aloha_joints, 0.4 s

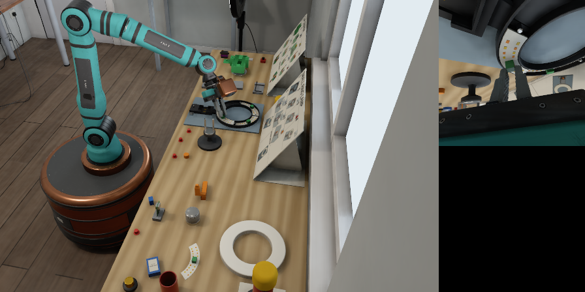R joints 12 -1 117 -42 47 78, 656 -240 49, 25 -55 -80, 91 41 0, 13. Camera 426 -1578 1029, 12 75 -65, 99 -16 0
[0.212, -0.009, 2.046, -0.725, 0.826, 1.366, 0.11]

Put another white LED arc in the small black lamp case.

[0.214, -0.003, 2.057, -0.734, 0.812, 1.381, 0.00]
